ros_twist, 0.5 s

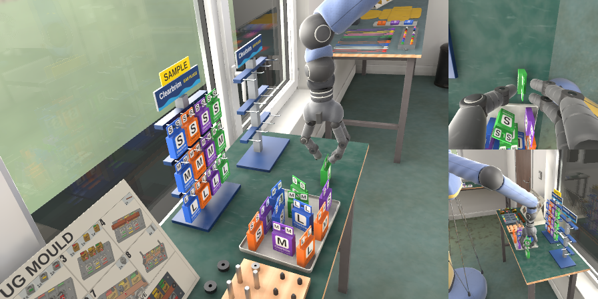R 688 -386 102, -9 1 -100, -98 -16 8, 25, tips 0 -24 176, 15 23 178, -15 23 178. Base. Camera 324 494 692, 57 -65 -50, -80 -59 -13

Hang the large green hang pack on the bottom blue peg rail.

twist: {linear: {x: -0.066, y: -0.013, z: 0.020}, angular: {x: 0.52, y: -0.41, z: -0.61}}
gripper: {position: 0.067}
thumb: {thumb_x: 0.000, thumb_y: -0.025, thumb_z: 0.000}
index: {index_x: 0.000, index_y: 0.024, index_z: 0.000}
middle: {middle_x: 0.000, middle_y: 0.024, middle_z: 0.000}
cmd_vel: {linear: {x: 0.000, y: 0.000}, angular: {z: 0.000}}
